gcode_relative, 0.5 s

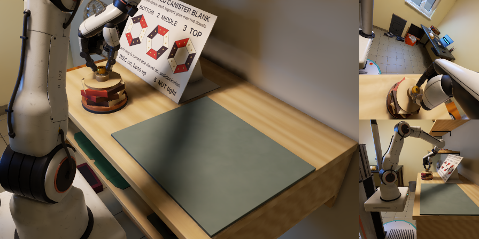R 384 379 128, -1 -1 -100, -81 59 0, 10, tips 21 43 176, 23 86 177, 9 63 99, -14 59 89, -30 57 80. Base. Camera -53 -600 661, 50 65 -57, 80 -60 2

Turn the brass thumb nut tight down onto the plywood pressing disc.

G91 G1 X0.0 Y0.2 Z-0.5 A0.0 B0.0 C0.0 S16.9
M100 (thumb) -12.4 -16.2 3.0
M100 (index) 7.2 14.2 4.0
